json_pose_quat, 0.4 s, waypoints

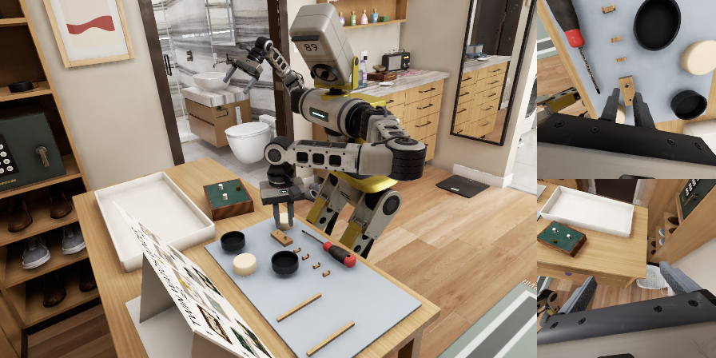R 266 -391 1155, 73 7 -68, 38 -86 33, 110. L 412 286 897, 0 0 -100, 95 -31 0, 24. Base. Camera 751 995 1408, -36 -83 -43, -90 43 -8
{"right": {"position": [0.266, -0.391, 1.155], "rotation": [0.074, 0.880, 0.250, 0.396], "gripper": 0.110}, "left": {"position": [0.412, 0.286, 0.897], "rotation": [0.001, -0.809, -0.588, -0.002], "gripper": 0.024}, "base": [0.000, 0.000, 0.000]}

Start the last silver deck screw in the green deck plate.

{"left": {"position": [0.413, 0.287, 0.856]}}
